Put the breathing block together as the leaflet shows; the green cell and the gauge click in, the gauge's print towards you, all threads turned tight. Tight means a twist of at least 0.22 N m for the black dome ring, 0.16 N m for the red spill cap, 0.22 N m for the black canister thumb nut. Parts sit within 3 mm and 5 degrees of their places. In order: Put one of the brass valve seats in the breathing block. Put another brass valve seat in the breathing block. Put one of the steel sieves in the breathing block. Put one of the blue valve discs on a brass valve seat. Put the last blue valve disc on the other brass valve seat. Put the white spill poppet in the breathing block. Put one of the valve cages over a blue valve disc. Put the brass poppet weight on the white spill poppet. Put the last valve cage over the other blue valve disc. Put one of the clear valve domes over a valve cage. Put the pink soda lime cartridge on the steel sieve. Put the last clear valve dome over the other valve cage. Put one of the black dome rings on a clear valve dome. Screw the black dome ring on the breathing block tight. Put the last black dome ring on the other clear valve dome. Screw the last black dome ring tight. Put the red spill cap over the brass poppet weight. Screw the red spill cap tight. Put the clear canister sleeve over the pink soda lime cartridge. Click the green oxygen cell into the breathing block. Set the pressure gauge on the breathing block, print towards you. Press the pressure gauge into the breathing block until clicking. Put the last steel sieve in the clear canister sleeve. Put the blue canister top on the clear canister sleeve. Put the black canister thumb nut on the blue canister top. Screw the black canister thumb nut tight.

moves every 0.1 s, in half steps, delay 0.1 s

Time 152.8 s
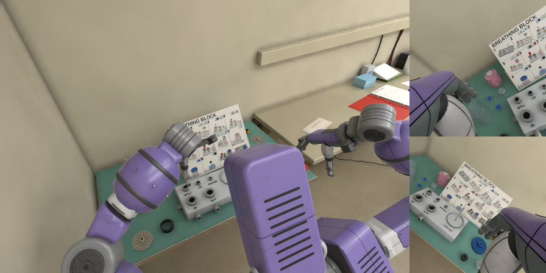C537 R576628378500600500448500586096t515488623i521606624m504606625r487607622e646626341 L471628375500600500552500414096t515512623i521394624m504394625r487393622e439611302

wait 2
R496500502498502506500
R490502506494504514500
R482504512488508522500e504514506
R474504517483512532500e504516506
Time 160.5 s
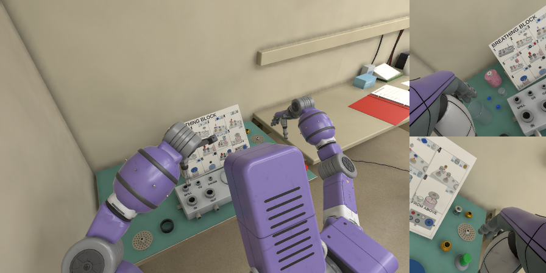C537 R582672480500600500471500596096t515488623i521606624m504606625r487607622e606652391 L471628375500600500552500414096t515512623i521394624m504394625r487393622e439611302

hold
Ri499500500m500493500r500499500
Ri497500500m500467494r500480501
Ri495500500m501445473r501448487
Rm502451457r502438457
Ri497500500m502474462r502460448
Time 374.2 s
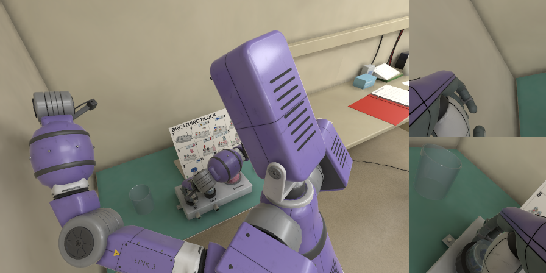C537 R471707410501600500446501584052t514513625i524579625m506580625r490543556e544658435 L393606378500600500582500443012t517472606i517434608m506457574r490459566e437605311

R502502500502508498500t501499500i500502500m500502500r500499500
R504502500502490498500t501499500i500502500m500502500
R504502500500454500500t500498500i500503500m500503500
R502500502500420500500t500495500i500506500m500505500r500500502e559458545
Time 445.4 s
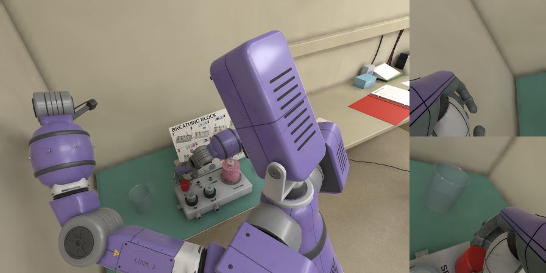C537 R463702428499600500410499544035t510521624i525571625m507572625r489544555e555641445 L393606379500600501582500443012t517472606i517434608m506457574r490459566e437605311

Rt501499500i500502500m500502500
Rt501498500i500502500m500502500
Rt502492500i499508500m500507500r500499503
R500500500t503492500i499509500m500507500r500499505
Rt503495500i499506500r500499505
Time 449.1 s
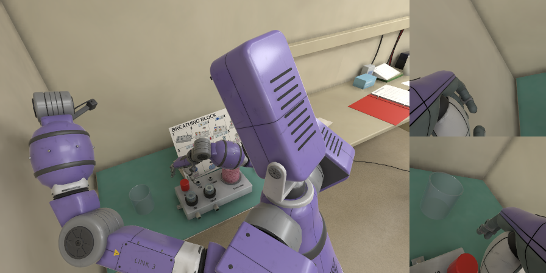C537 R463694428500600500411500545096t515488623i524604625m506606626r490540566e555673425 L393606379500600501582500443012t517472606i517434608m506457574r490459566e437605311

R428492481500488500500
R410490478500486500500
R399490474500484500500
R397488472500482500500
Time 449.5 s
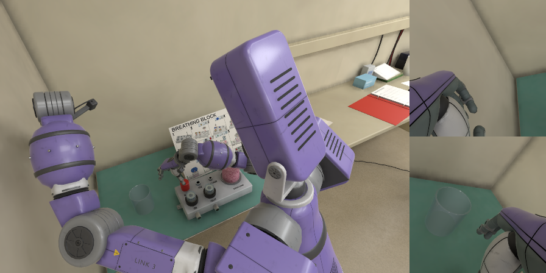C537 R447692424500600500407500537096t515488623i524604625m506606626r490540566e542671423 L393606379500600500582500443012t517472606i517434608m506457574r490459566e437605311

R395488472502482502500
R393486472502482502500
R397488474500484502500
R406490476500484502500
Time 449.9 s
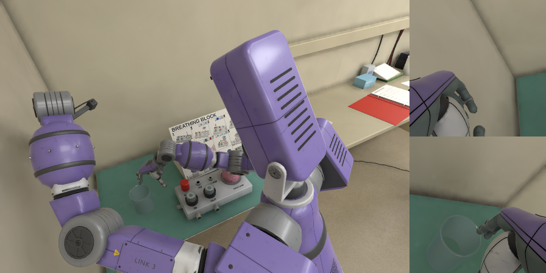C537 R426689418500600500403500525096t515488623i524604625m506606626r490540566e523664417 L393606379500600500582500443012t517472606i517434608m506457574r490459566e437605311

R432504481500488502500
R458516489500492502500
R480516496
hold
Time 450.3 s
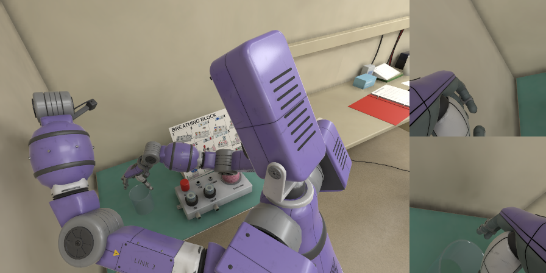C537 R413691415500600500401500517096t515488623i524604625m506606626r490540566e511656411 L393606378500600500582500443012t517472606i517434608m506457574r490459566e437605311

hold
R500502500500500500500
hold
R500500500
R500500500
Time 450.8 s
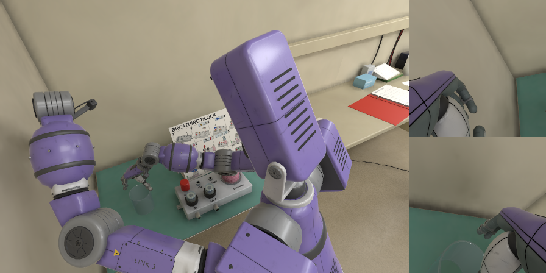C537 R413691415500600500401500517096t515488623i524604625m506606626r490540566e510656410 L393606379500600501582500443012t517472606i517434608m506457574r490459566e437605311

R502510502
R502522504
R502534504
R502538502500498500500
R500536500
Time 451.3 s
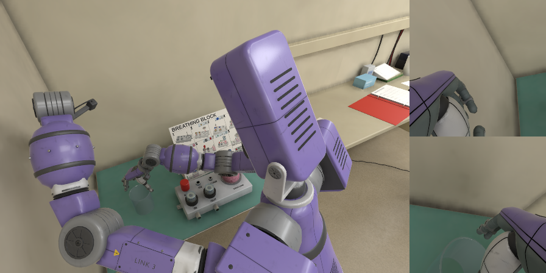C537 R413695415500600500401500517096t515488623i524604625m506606626r490540566e511657410 L393606379500600501582500443012t517472606i517434608m506457574r490459566e437605311

R500530500
R500518498
hold
hold
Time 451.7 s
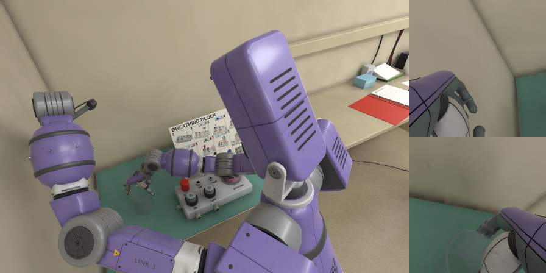C537 R413701415500600500401500516096t515488623i524605625m506606626r490540566e512659409 L393606379500600501582500443012t517472606i517434608m506457574r490459566e437605311

Rt500503501i500499500m500498500
Rt500505501m500496499
Rt500504501m500496500
Rt500499500m500495500
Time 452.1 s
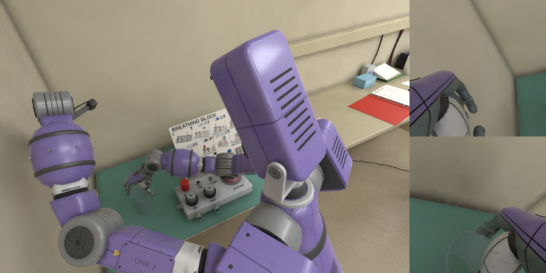C537 R413701415500600500401500516096t515490624i524602625m506603625r490540566e512659409 L393606379500600501582500443012t517472606i517434608m506457574r490459566e437605311

Rm500494500
hold
Rm500495500
Rm501495500
Rt500507502i500503499m501499500
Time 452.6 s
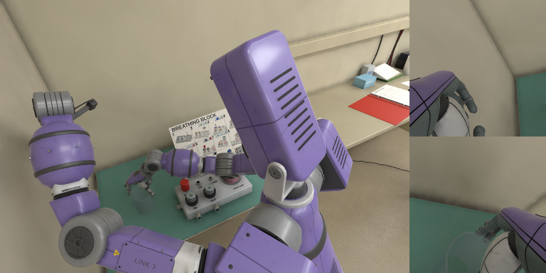C537 R413701415500600500401500516096t515486623i523600626m506596625r490540566e512659409 L393606379500600501582500443012t517472606i517434608m506457574r490459566e437605311

Rt500513503i500501500m500498500r500500499
Rt500518504i500497501m500495500r500500497
Rt500518503i500494501m500491500
Rt500515503i500493502m500489500r500500497
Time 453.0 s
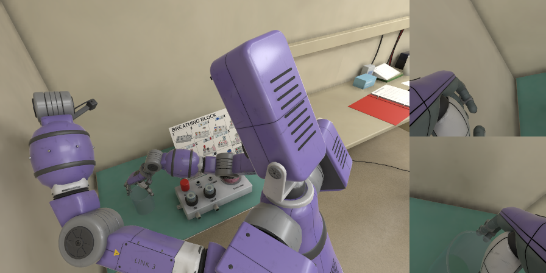C537 R413701415500600500401500516093t515491624i524601626m506598625r490541564e512659409 L393606379500600501582500443012t517472606i517434608m506457574r490459566e437605311

Rr500500497
R500496500
R500478500r500500497
R500452502
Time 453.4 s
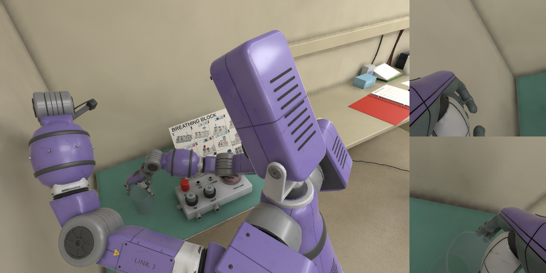C537 R413701415500600500401500516093t515491624i524600626m506597625r490541561e512659409 L393606379500600501582500443012t517472606i517434608m506457574r490459566e437605311

R504422502500498500500t500516503i499495501r500501497
R510400502500496500500
R518388506500496500500
R528386509500496498500r500501498
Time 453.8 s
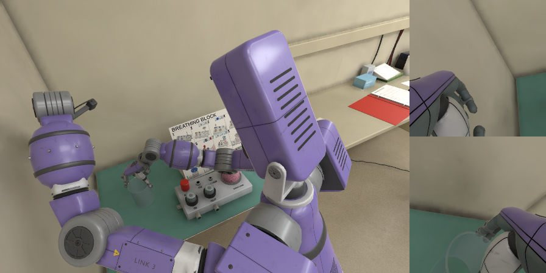C537 R415684415500600500401500515093t515490624i524600626m506596625r490541558e511655412 L393606379500600501582500443012t517472606i517434608m506457574r490459566e437605311

R544392513500496498500e513470542
R558402517500496500500e523476546
R574416521500496500500
R589424524500494500500
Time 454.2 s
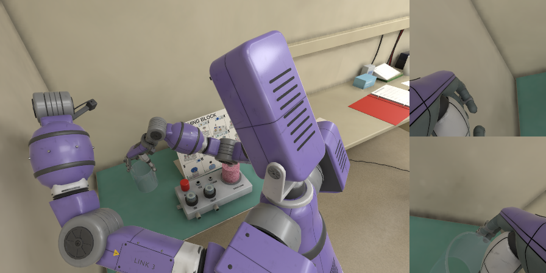C537 R424663418499600501401499512093t515490624i524600626m506596625r490542556e514650419 L393606379500600501582500443012t517472606i517434608m506457574r490459566e437605311

R599444528
R605458530498496498500
R611472532498496498500
R613484532500496498500
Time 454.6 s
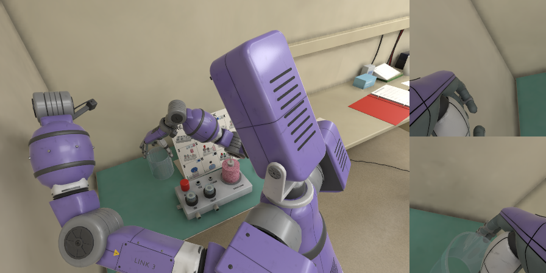C537 R444652424499600500400499509093t515490624i524600626m506596625r490542556e524650429 L393606379500600501582500443012t517472606i517434608m506457574r490459566e437605311

R617492534500496498500e595506544
R615496532498494498500e607496546
R615498532
R613502532498496498500e619492532
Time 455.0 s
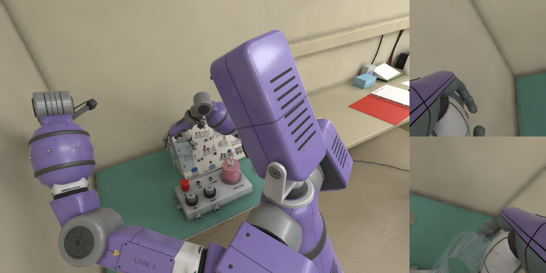C537 R468650431499600501400499505093t515490624i524600626m506596625r490542556e543652438 L393606379500600501582500443012t517472606i517434608m506457574r490459566e437605311

R615502532500496498500e629480527
R615500534500496498500e632478515
R615500534498496498500
R615500534498496498500t499516503m500491500r500501500
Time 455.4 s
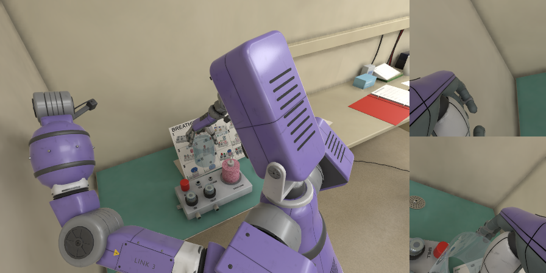C537 R491650438499600501400499503093t515490624i524600626m506596625r490542556e568649443 L393606379500600501582500443012t517472606i517434608m506457574r490459566e437605311

R611500530498496498500e614488478
R603500528500496498500e589504470
R582500522500496498500
R560502517
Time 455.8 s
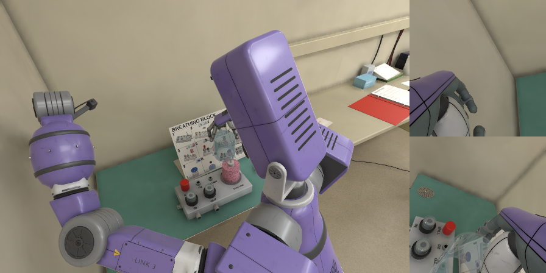C537 R513650444500600501400500500093t514490624i524599626m506596625r490543556e592648439 L394606379500600501582500443012t517472606i517434608m506457574r490459566e437605311

R534500511
hold
hold
hold
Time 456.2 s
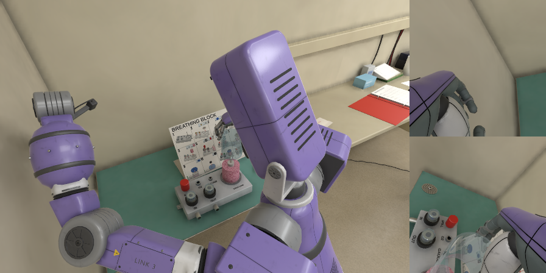C537 R519650445500600500400500499093t514490624i524599626m506596625r490543556e596651436 L393606379500600501582500443012t517472606i517434608m506457574r490459566e437605311

R498512500498500500500
R498526498
R498540498496500502500
R498542498496500502500
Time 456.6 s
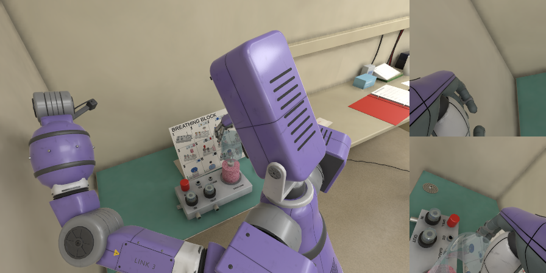C537 R518654445500600499400500499093t514490624i524599626m506596625r490543556e596652435 L393606379500600501582500443012t517472606i517434608m506457574r490459566e437605311

R498546498
R496546498498500500500
R498542498
R500538498
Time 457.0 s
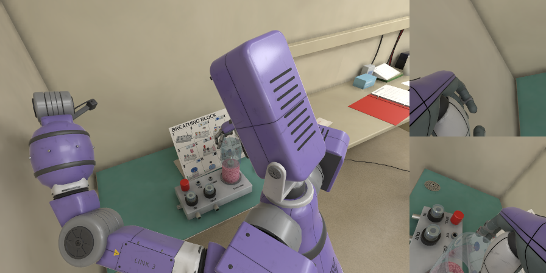C537 R518663445499600497400499499093t514490624i524599626m506596625r490543556e597659430 L393606379500600501582500443012t517472606i517434608m506457574r490459566e437605311

R500536500
R500538500
R500540500
R500548498t501515503
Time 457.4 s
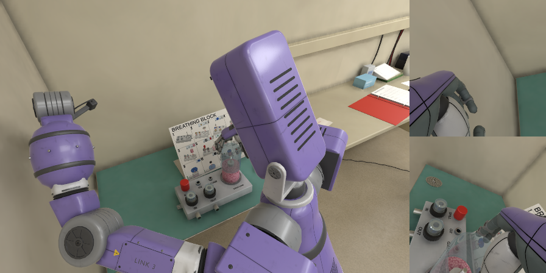C537 R518671445499600497400499499093t514490624i524599626m506596625r490543556e598663426 L393606379500600501582500443012t517472606i517434608m506457574r490459566e437605311

R500554498
R500554500
R500552500
R500544500
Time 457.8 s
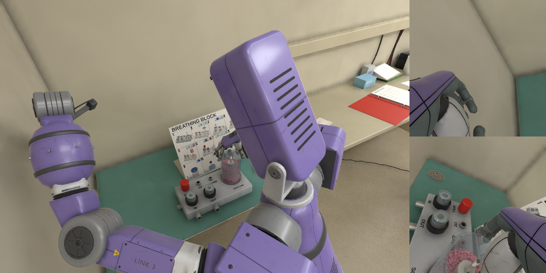C537 R518682445499600497400499499093t515490624i524599626m506596625r490543556e600668421 L393606379500600501582500443012t517472606i517434608m506457574r490459566e437605311

R500534500
R500524500
R500512500
hold
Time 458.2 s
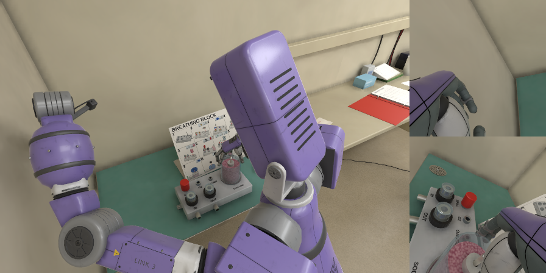C537 R517688445499600497400499499093t515490623i523599626m506596625r490543556e601670417 L393606379500600501582500443012t517472606i517434608m506457574r490459566e437605311

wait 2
R500502500t500508502i500498501m500496500
Rt500501500i500501500m500500501
Rt500499500m500501500
Rt500499500i500501500m500501500
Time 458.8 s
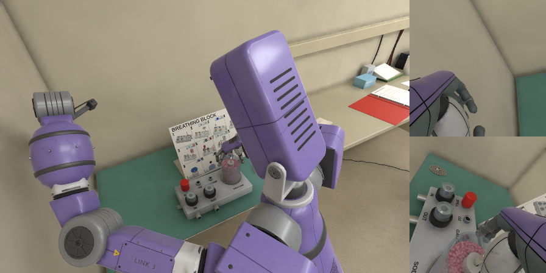C537 R518689445499600497400499499095t515489623i524600626m506597626r490543556e601670417 L393606379500600501582500443012t517472606i517434608m506457574r490459566e437605311

Rt500498500m500502500
Rt500498500m500503500
Rt500497499m500503500
hold
Rt500499500
Rm500501500
R500490500
R500472500
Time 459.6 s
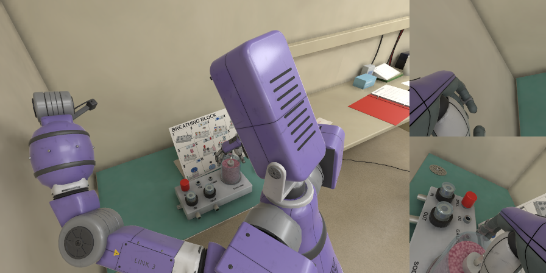C537 R518689445499600497400499499096t515484622i524601626m506601626r490543556e601670417 L393606379500600501582500443012t517472606i517434608m506457574r490459566e437605311

R500452500t500501501i500502500m500503500r500499502e490488520
R498436500t500502501i500503499m500505500r500498506
R500436500t500508503i500497500m501494500r500497510
R500446500t500513502i500491499m500489499
